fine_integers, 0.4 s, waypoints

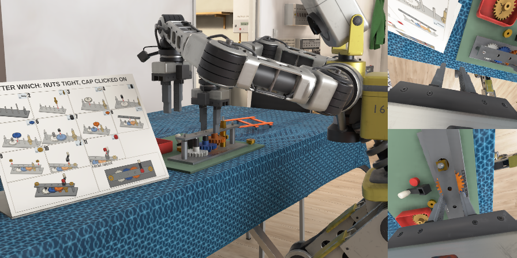R 429 23 86, 0 0 -100, -97 24 0, 36. L 441 257 181, 0 0 -100, -22 -98 0, 32. Base. Camera -129 1415 367, 40 -90 -19, -92 -40 0
42907,2331,8588,-19387,24698,68,3554,44103,25666,18059,-31195,3416,0,3169,0,0,0

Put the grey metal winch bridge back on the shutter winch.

42912,2331,8197,-19381,24697,73,58,44085,25663,18073,-31256,3441,33,3169,-59,7,-1
